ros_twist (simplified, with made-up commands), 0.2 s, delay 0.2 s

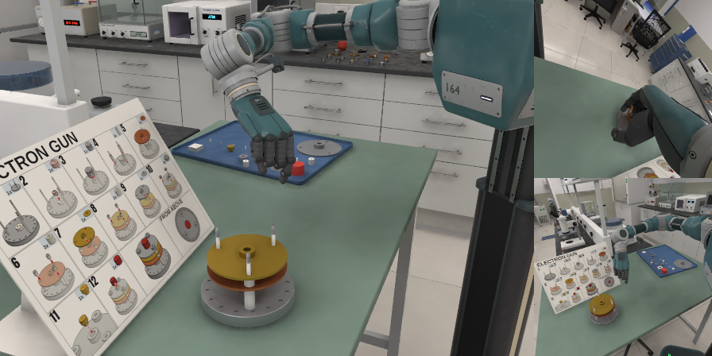R 428 -110 160, 1 1 -100, -25 97 1, 24, tips 15 19 125, 15 73 125, 6 43 74, -10 40 66, -21 39 60. Base. Camera 805 635 523, -40 -82 -41, -90 44 -1

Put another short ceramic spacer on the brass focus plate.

twist: {linear: {x: -0.161, y: -0.183, z: 0.004}, angular: {x: 0.00, y: 0.02, z: 0.05}}
gripper: {position: 0.013}
thumb: {thumb_x: 0.000, thumb_y: 0.008, thumb_z: -0.002}
index: {index_x: 0.000, index_y: -0.011, index_z: 0.000}
middle: {middle_x: 0.000, middle_y: 0.000, middle_z: 0.000}
ring: {ring_x: 0.000, ring_y: 0.000, ring_z: 0.000}
little: {little_x: 0.000, little_y: 0.000, little_z: 0.000}
cmd_vel: {linear: {x: 0.000, y: 0.000}, angular: {z: 0.00}}
